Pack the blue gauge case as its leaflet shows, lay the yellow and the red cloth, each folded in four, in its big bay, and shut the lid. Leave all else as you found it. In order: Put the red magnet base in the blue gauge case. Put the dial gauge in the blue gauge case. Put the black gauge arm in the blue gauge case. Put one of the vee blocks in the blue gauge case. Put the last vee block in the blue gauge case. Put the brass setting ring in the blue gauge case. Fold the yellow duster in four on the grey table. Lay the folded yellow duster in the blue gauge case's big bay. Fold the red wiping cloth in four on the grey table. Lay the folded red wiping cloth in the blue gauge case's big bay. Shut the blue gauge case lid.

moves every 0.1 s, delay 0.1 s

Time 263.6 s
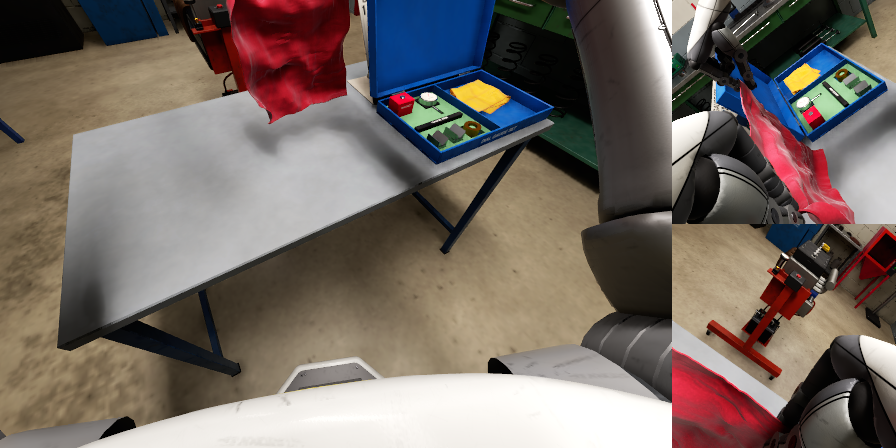C554 R507525431500600500450500587000t517542635i519555636m507548567r489547560e562503336 L453525400500600500413500451000t517456635i518442636m507452568r489454560e405509313 E492554

Rt505539480 Lt505461480
Rt505539480 Lt505461480
Rt505540480 Lt505462480
Rt505540480 Lt505462480
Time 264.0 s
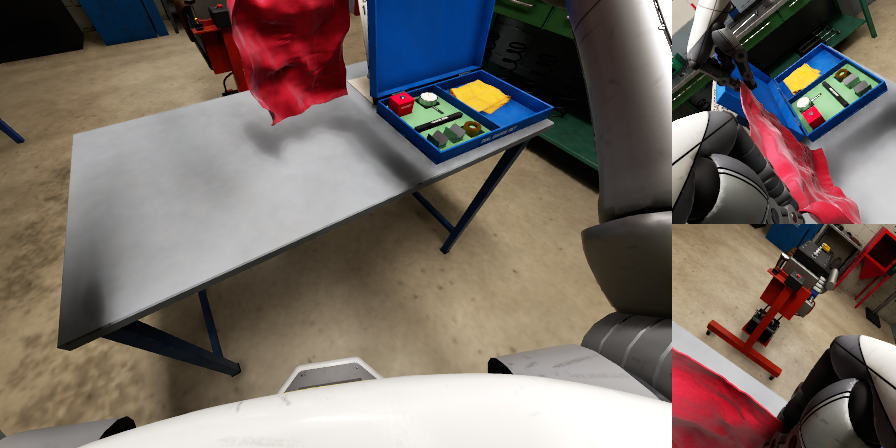C554 R507525431500600500450500587000t517542635i519555636m507548567r489547560e562503336 L453525400500600500413500451000t517456635i518442636m507452568r489454560e405509313 E492554

Rt505539480 Lt505461480
Rt505539480 Lt505461480
Rt505540480 Lt505461480
Rt505540480 Lt505462480
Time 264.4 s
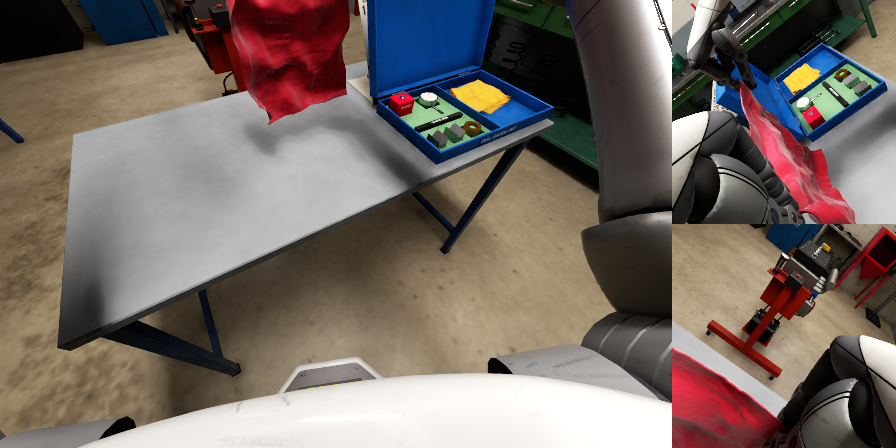C554 R507525431500600500450500587000t517542635i519555636m507548567r489547560e562503336 L453525400500600500413500451000t517456635i518442636m507452568r489454560e405509313 E492554

Rt505539480 Lt505462480
Rt505539480 Lt505461480
Rt505540480 Lt505461480
Rt505540480 Lt505461480
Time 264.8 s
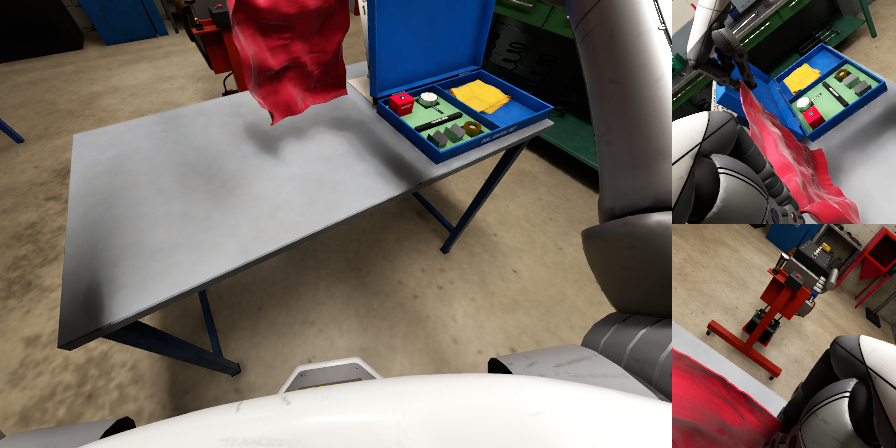C554 R507525431500600500450500587000t517542635i519555636m507548567r489547560e562503336 L453525400500600500413500451000t517456635i518442636m507452568r489454560e405509313 E492554

Rt505539480 Lt505462480
R502500495t505539480 L502500496t505462480
R504501491t505540480 L505501492t505461480
R509503485t505540480 L509503484t505461480
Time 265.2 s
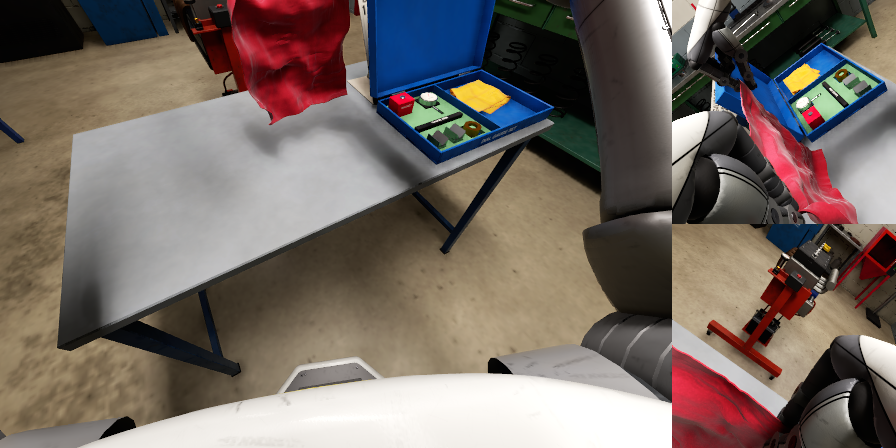C554 R507525430500600500450500587000t517542635i519555636m507548567r489547560e563503336 L453525399500600500413500451000t517456635i518442636m507452568r489454560e405509313 E492554

R513505478t505539480 L512505477t505461480e483503492
R516508471t505539480 L515507472t505462480
R518511467t505540480 L517510468501500500500t505462480
R518514468t505540480e540502489 L517514468502500500500t505461480
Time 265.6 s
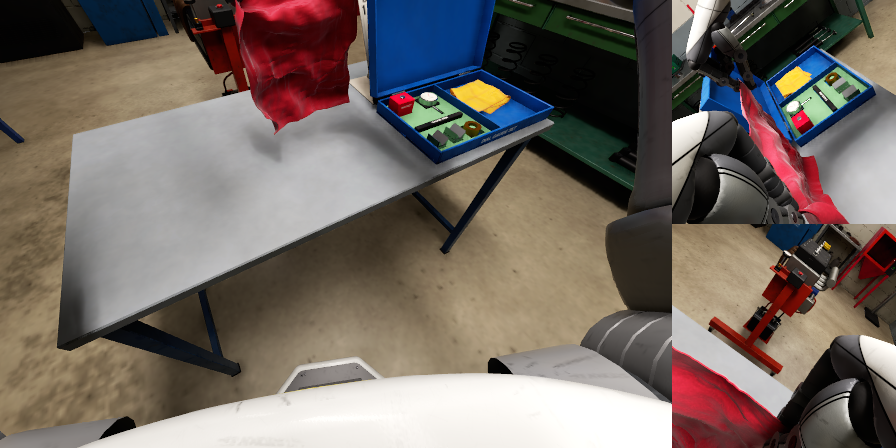C554 R513528420500600501450499587000t517542635i519555636m507548567r489547560e579503334 L459528389499600500413500450000t517456635i518442636m507452568r489454560e397510309 E492554

R517517470t505539480 L516517470502500501500t505461480
R515522474t505539480 L514521473504500502500t505461480
R513526478t505540480 L513526476505500502500t505462480
R508529484t505540480 L510530483505500503500t505462480e488510494
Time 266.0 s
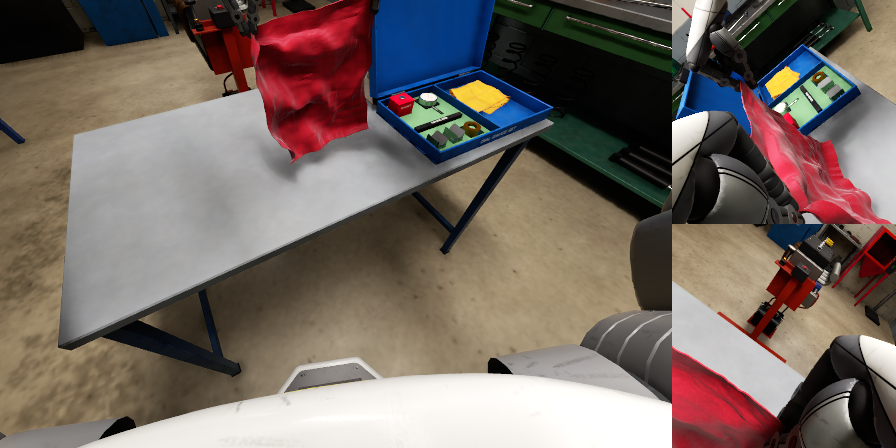C554 R520537409500600501450499587000t517542635i519555636m507548567r489547560e596505329 L465537378496600506413500450000t517456635i518442636m507452568r489454560e387513305 E492554

R505532490t505540480 L505532490506500503500t505461480e491512497
R500533499t505539480 L500533499505500503500t505461480e493514499
R495533507t505539480 L495534506504500502500t505462480
R491533514t505540480 L491532513t505462480
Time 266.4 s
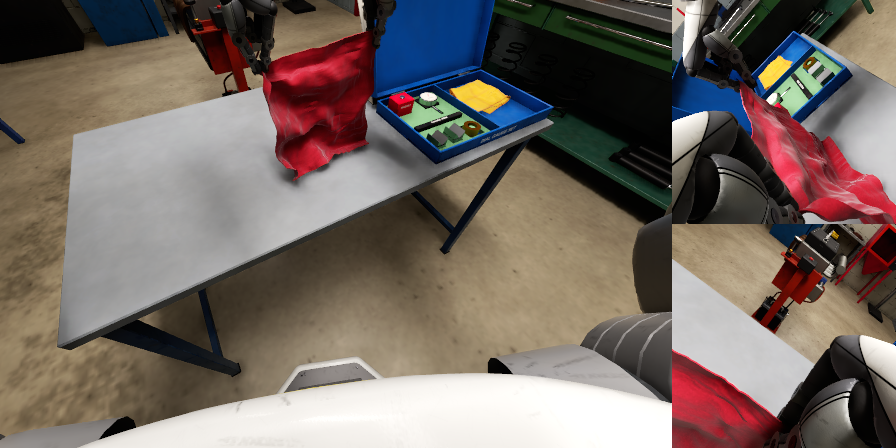C554 R521551407500600500450500587000t517542635i519555636m507548567r489547560e603510328 L467551376492599514413500450000t517456635i518442636m507452568r489454560e382517302 E492554

R489531518t505540480e484515514 L488531517t505462480
R488529520t505540480e480514515 L488528520t505461480
R487526521t505539480 L487527522t505461480
R486526523t505539480 L487526523t505462480
